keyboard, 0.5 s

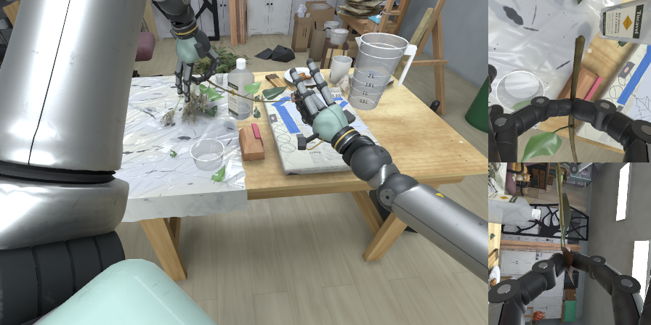R 136 330 572, -53 -16 83, -13 -96 -27, 1, tips 0 -11 144, 23 93 137, 0 8 146, -23 93 137. L -113 349 709, 17 96 23, 79 -28 54, 0, tips 0 10 129, 23 -78 145, 0 -4 131, -23 -78 145. Camera 594, 0 69 72, 100 0 0

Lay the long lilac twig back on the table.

R> a8 r32 s7 i6 q4 j11 x1 index 0 -1 0 middle 0 -1 -1 ring 0 -1 0 L> d1 w1 k2 e1 l4 thumb 0 -1 -1 ring 0 1 -1
